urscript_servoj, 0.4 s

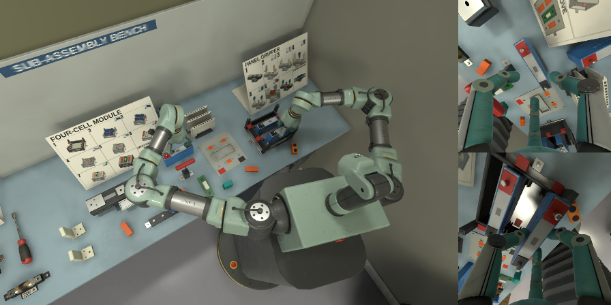R joints 90 29 -99 109 -121 92 35, 459 -88 139, 2 6 -100, -95 -30 -3, 34, tips 0 -19 148, 21 18 146, -22 18 146. L joints 76 67 -75 101 -132 114 16, 462 414 166, 0 0 -100, 94 34 0, 56, tips 0 36 147, 31 -18 146, -31 -18 146. Torso joints 450. Base. Camera -44 411 1218, 37 -18 -91, -23 -97 10
servoj([1.5774, 0.5085, -1.7359, 1.9055, -2.1091, 1.6114, 0.6144]) # right
rq_move(194) # right
set_thumb([0.000, -0.019, 0.148]) # right
set_index([0.021, 0.018, 0.146]) # right
set_middle([-0.022, 0.018, 0.146]) # right
servoj([1.3297, 1.1678, -1.3089, 1.7662, -2.3110, 1.9826, 0.2785]) # left
rq_move(154) # left
set_thumb([0.000, 0.036, 0.147]) # left
set_index([0.031, -0.018, 0.146]) # left
set_middle([-0.031, -0.018, 0.146]) # left
set_torso([0.450])
set_base([0.000, 0.000, 0.0000])

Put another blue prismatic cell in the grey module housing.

servoj([1.5369, 0.4609, -1.7838, 1.8908, -2.1840, 1.6023, 0.6666]) # right
rq_move(221) # right
set_thumb([0.000, 0.009, 0.133]) # right
set_index([0.025, 0.002, 0.144]) # right
set_middle([-0.026, 0.002, 0.144]) # right
servoj([1.3295, 1.1683, -1.3087, 1.7679, -2.3112, 1.9826, 0.2798]) # left
set_thumb([0.000, 0.037, 0.147]) # left
set_base([0.000, 0.000, 0.0005])
